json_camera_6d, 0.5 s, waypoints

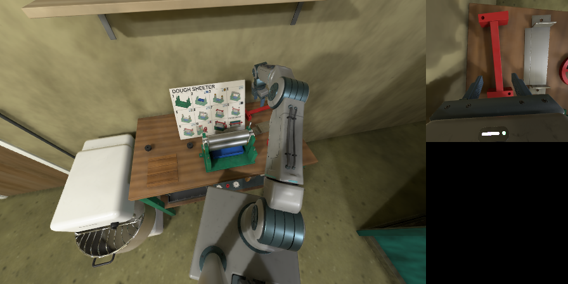R 298 -267 925, 23 45 86, 38 77 -51, 64. Base. Head 11 56. Camera 734, 0 -55 -83
{"arm": {"position": [0.298, -0.267, 0.925], "rotation": [0.898, -0.440, -0.007, 0.375, 0.775, -0.509], "gripper": 0.064}, "base": [0.000, 0.000, 0.000], "head": [0.198, 0.983]}

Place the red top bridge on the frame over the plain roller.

{"arm": {"position": [0.308, -0.257, 0.946], "rotation": [0.896, -0.444, -0.013, 0.375, 0.773, -0.512], "gripper": 0.050}, "base": [0.000, 0.000, 0.000], "head": [0.198, 0.983]}
